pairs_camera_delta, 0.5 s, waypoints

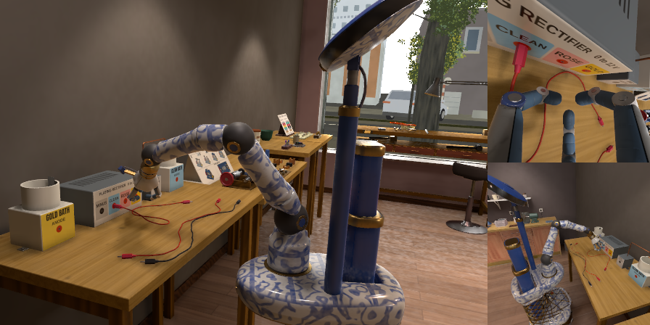R -385 126 1476, -34 60 73, 61 -45 65, 24, tips 0 -20 133, 17 10 133, -18 10 132. Base. Camera 1374, 4 -98 -20

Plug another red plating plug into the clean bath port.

position x=+38 y=-7 z=+57 rotation rx=-4.9 ry=+31.0 rz=+5.8 grip=+1 thumb thumb_x=+0 thumb_y=+0 thumb_z=+0 index index_x=+0 index_y=+0 index_z=+0 middle middle_x=-1 middle_y=+0 middle_z=+0 | base forward=+0 left=+0 turn_left=+0.0
